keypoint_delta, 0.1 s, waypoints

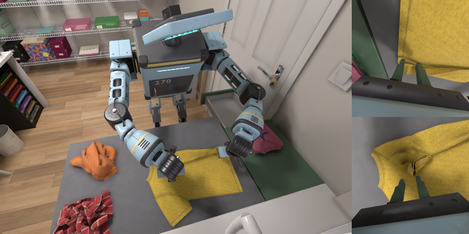R -24 738 336, -4 94 34, 99 0 13, 30. L 250 748 436, -4 93 35, -99 0 -12, 29. Base. Camera 1553, 0 73 69, 100 0 0

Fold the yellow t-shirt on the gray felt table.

R500471496498506481510505482 L501473492494505483508505484 B500500500
